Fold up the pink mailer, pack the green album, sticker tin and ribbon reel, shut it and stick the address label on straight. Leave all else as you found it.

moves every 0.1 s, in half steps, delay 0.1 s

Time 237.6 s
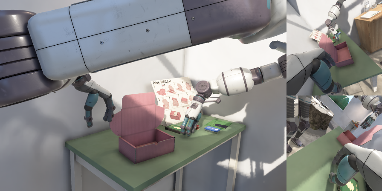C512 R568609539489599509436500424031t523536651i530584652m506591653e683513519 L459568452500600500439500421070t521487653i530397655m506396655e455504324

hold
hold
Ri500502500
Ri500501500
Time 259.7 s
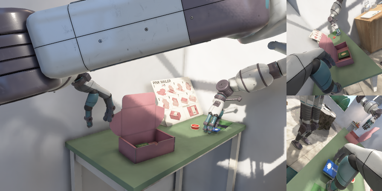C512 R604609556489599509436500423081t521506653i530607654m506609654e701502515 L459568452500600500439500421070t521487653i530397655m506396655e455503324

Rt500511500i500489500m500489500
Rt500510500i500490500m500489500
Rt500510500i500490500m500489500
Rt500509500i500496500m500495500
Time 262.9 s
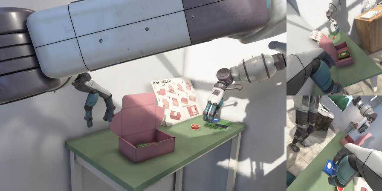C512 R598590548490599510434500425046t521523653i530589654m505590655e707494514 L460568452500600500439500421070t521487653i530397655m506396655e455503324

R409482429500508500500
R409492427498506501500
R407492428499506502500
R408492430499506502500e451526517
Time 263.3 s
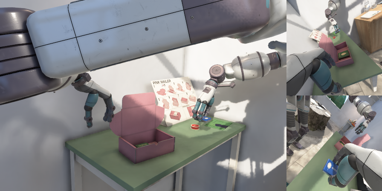C512 R580585533491599510430501428046t521523653i530589654m505590655e701496517 L459568452500600500439500421070t521487653i530397655m506396655e455503324

R408494430501506502500e443526519
R406496432500506500500e437528519
R404500433500506500500e431534519
R401498436501506502500e426534516
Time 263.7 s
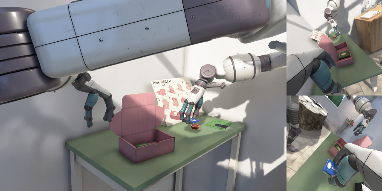C512 R561584519491599510427501432046t521523653i530589654m505590655e689502521 L460568452500600500439500421070t521487653i530397655m506396655e455503324

R401502436501508502500
R400502439501508502500
R402504438501506502500
R402504438501506502500
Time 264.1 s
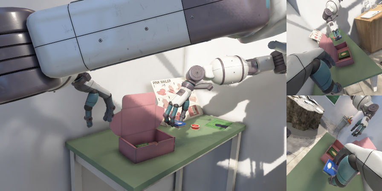C512 R541584507492599511424501436046t521523653i530589654m505590655e673509524 L459568452500600500439500421070t521487653i530397655m506396655e455503324

R402506440501506502500e407530503
R402510438501508502500
R404516437501508502500
R405520435501506502500
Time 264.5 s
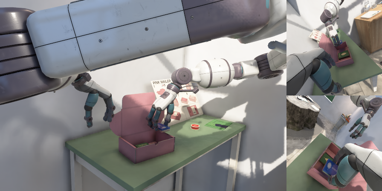C512 R521586495492599511421500439046t521523653i530589654m505590655e654516524 L459568452500600500439500421070t521487653i530397655m506396655e455503324

R428516449501504502500
R462510472
hold
hold
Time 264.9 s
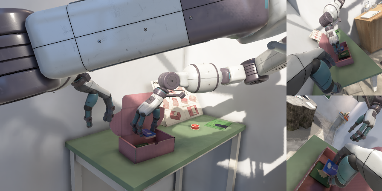C512 R506589485492599511419500442046t521523653i530589654m505590655e638523522 L459568452500600500439500421070t521487653i530397655m506396655e455503324

hold
Rt501522496m501492498
hold
hold
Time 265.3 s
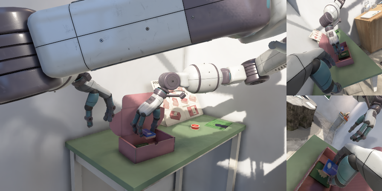C512 R506589485492599512419500442046t521523653i530589654m505590655e639523522 L460568452500600500439500421070t521487653i530397655m506396655e455503324

hold
hold
R499526498
R499552498e495516491
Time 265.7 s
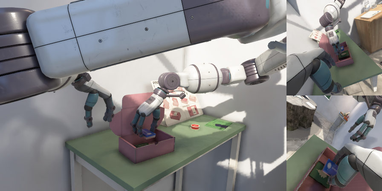C512 R506589485492599512419500442046t521523653i530589654m506590655e639523522 L459568452500600500439500421070t521487653i530397655m506396655e455503324

R501566498
R499554502
R500540500
R501528498
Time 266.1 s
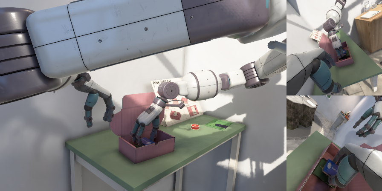C512 R506601485492599511419500442046t521523653i530589654m506590655e638527520 L459568452500600500439500421070t521487653i530397655m506396655e455503324

hold
R498504501
hold
hold
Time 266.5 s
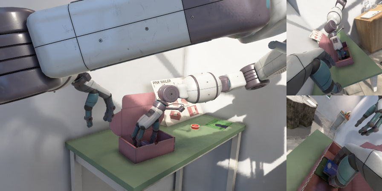C512 R506604485492599511419500442046t521523653i530589654m506590655e638529519 L459568452500600500439500421070t521487653i530397655m506396655e455503324

hold
hold
hold
R502498499
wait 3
Rt500511499i500493499m500496499
Rt500499500i500499500m500499500
Ri500501500m500501500
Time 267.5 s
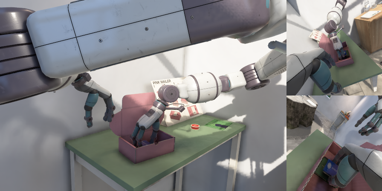C512 R506604484492599511419500442047t521522653i530590655m506590655e638528519 L459568452500600500439500421070t521487653i530397655m506396655e455503324

hold
Rt500501500i500501500m500501500
Rt500499500i500501500m500501500
Rt500496500i500505500m500506500
Rt500493500i500509500m500510500
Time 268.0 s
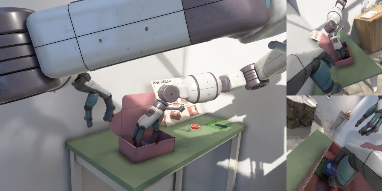C512 R506604484492599511419500442051t521520653i530591655m506591655e638528519 L459568452500600500439500421070t521487653i530397655m506396655e455503324

Rt500491500i500511500m500511500
Rt500491500i500511500m500510500
Rt500490500i500511500m500510500
Rt500490500i500510500m500510500
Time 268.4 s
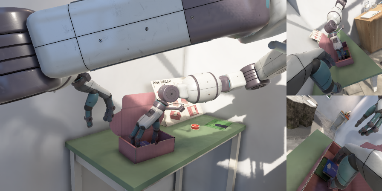C512 R506604484492599511419500442072t521511653i530604655m506604655e638528519 L459568452500600500439500421070t521487653i530397655m506396655e455503324

Rt500494500i500507500
hold
hold
hold
hold
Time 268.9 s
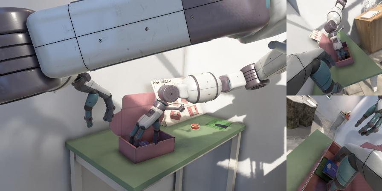C512 R506604484492599511419500442092t521502653i530614655m506614655e638528519 L459568452500600500439500421070t521487653i530397655m506396655e455503324

hold
R501496502
R501488502
R504464499
R511430497
R531416507
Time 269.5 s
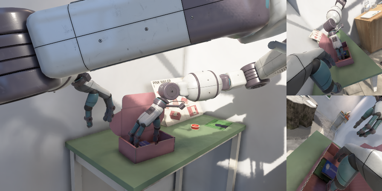C512 R506599484492599512419500442092t521502653i530614655m506614655e639527519 L459568452500600500439500421070t521487653i530397655m506396655e455503324

R559434528
R580460544e581456519
R590474554e591456516
R592482562e595458509
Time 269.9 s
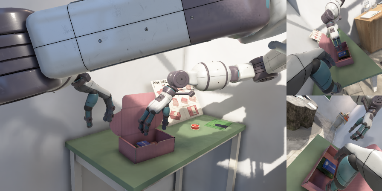C512 R519586490491599512419500442092t521502653i530614655m506614655e650519523 L459568452500600500439500421070t521487653i530397655m506396655e455503324

R593492564e595462502
R593494566
R593498566
R594498568
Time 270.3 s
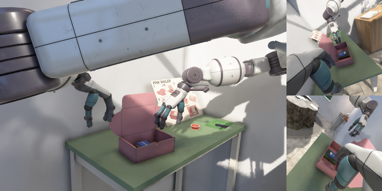C512 R538584503491599512419500442092t521502653i530614655m506614655e669511524 L459568452500600500439500421070t521487653i530397655m506396655e455503324

R591498571
R584498577
R576502584
R564502593e541470492
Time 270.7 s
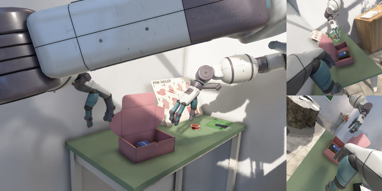C512 R556584517491599512419500442092t521502653i530614655m506614655e687504521 L460568452500600500439500421070t521487653i530397655m506396655e455503324

R554506601
R543506608
R539510607
R537510608499502498500
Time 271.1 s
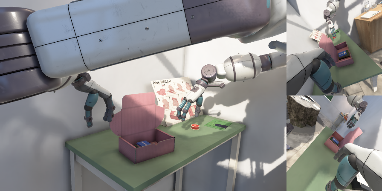C512 R566585538491599511419499442092t521502653i530614655m506614655e693500520 L459568452500600500439500421070t521487653i530397655m506396655e455503324

R540516605
R549526598e494504502
R558540587e498504501
R550538562
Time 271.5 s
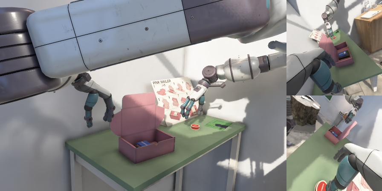C512 R576589558491599510418499442092t521502653i530614655m506614655e692501520 L459568452500600500439500421070t521487653i530397655m506396655e455503324

R528524529
hold
hold
hold
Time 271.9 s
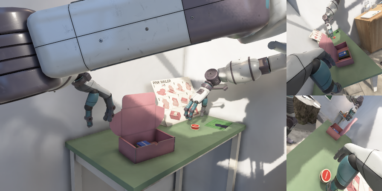C512 R581593564492599511418499442092t521502653i530614655m506614655e692502519 L459567452500600500439500421070t521487653i530397655m506396655e455503324

hold
hold
R502526506
R500552508
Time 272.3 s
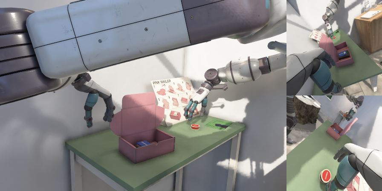C512 R581593564492599511418500442092t521502653i530614655m506614655e692502519 L459568452500600500439500421070t521487653i530397655m506396655e455503324

R499568509
R499560511
R499546509
R501532504
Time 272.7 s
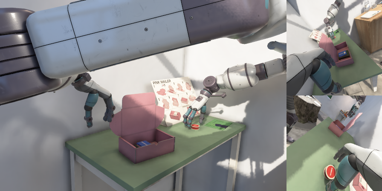C512 R581605566492599511418500442092t521502653i530614655m506614655e688508519 L459568452500600500439500421070t521487653i530397655m506396655e455503324

R499516498
hold
hold
hold
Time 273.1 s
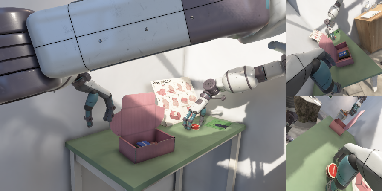C512 R581608566492599511418500442092t521502653i530614655m506614655e687510519 L459568452500600500439500421070t521487653i530397655m506396655e455503324

Rt500501500i500499500m500499500
Rt500504500i500495500m500495500
Rt500508500i500492500m500492500
Rt500510500i500490500m500490500
Rt500510500i500490500m500489500
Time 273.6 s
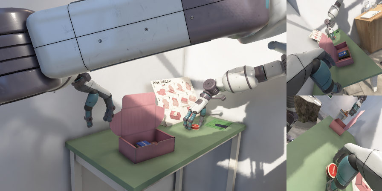C512 R581608566492599511418500442080t521507653i530608655m506607655e687510519 L459568452500600500439500421070t521487653i530397655m506396655e455503324

Rt500510500i500490500m500489500
Rt500509500i500490500m500489500
Rt500509500i500489500m500489500
Rt500509500i500495500m500494500
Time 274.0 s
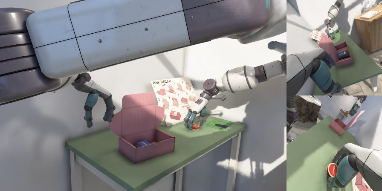C512 R581608566492599511418500442054t521519654i530594655m506593655e687510519 L459568452500600500439500421070t521487653i530397655m506396655e455503324

Rt500509500i500495500m500495500
Rt501504499i500495499m500498499
Rt502518496i500484496m500493497
Rt503531492i499476494m500489496
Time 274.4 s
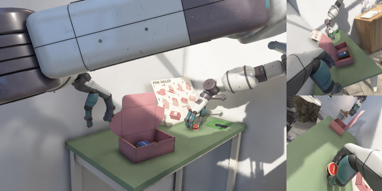C512 R581608566492599511418500442045t521523654i530591655m506587655e687510519 L459568452500600500439500421070t521487653i530397655m506396655e455503324

Rt503531492i499478494
Rt503533491i499476494m501489497
Rt503531492m501490498
Rt503529493i500478495m501491498
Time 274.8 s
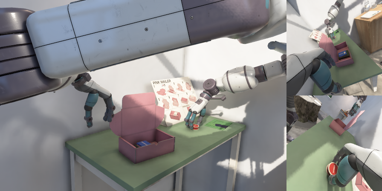C512 R581608566492599511418500442042t521525653i530590654m505585654e687510519 L459568452500600500439500421070t521487653i530397655m506396655e455503324

Rt503527494i500480496m501492498
Rt502523495i499483496m501493498
Rt502515497i499487497m500496498
Rt501513498i499489498m500496499
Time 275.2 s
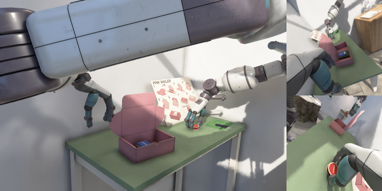C512 R581608566492599511418500442043t521524653i530589655m506585655e687510519 L459568452500600500439500421070t521487653i530397655m506396655e455503324

Rt501512498i499490498m500497499
Rt502515497i499488497
Rt502518497i499487497m501496499
Rt502521496i499485497m501495499
Rt502523495i499483496m501494498
Rt502524495
Rt502523495m500494498
R502496499
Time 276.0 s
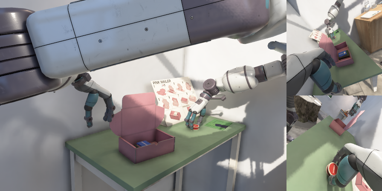C512 R581608566492599511418500442043t521524653i530589655m506585654e687510519 L459568452500600500439500421070t521487653i530397655m506396655e455503324

R503472497
R502446493e520466502
R493426483t502522496
R480422468
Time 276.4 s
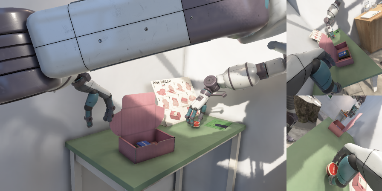C512 R581601565492599512418500442043t521524653i530589655m505585654e689507519 L459568452500600500439500421070t521487653i530397655m506396655e455503324

R465432446
R454440432
R453456416
R456472405t502521496i500484497m501495499e505486503
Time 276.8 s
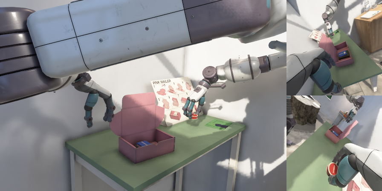C512 R573587554492599512418500442043t521524653i530589655m505585654e692501519 L459568452500600500439500421070t521487653i530397655m506396655e455503324

R462486397
R462490397
R460492397
R456494398t502519496i499485496
